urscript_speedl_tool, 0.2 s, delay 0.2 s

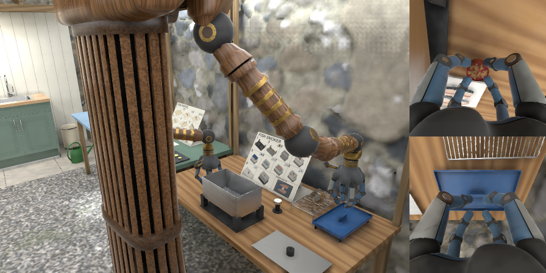R 609 734 1181, 0 100 0, 99 0 -16, 39, tips 0 -30 179, 29 0 178, 0 29 178, -29 0 179. L -1 806 1535, 0 100 0, -99 0 -11, 48, tips 0 33 178, 34 -1 178, 0 -35 177, -34 0 178. Base. Camera 862, -1 32 95, 100 4 0

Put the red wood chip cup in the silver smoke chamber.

speedl(in_tool([0.000, 0.000, 0.000, 0.00, 0.00, 0.00]), a=5) # right
rq_move(203) # right
set_thumb([0.000, 0.000, 0.000]) # right
set_index([0.000, 0.000, 0.000]) # right
set_middle([0.000, 0.000, 0.000]) # right
set_ring([0.000, 0.000, 0.000]) # right
speedl(in_tool([0.038, -0.013, -0.216, 0.00, 0.03, -0.24]), a=5) # left
rq_move(211) # left
set_thumb([0.000, 0.000, 0.000]) # left
set_index([0.000, 0.000, 0.000]) # left
set_middle([0.000, 0.000, 0.000]) # left
set_ring([0.000, 0.000, 0.000]) # left
set_base([0.000, 0.000, 0.00])
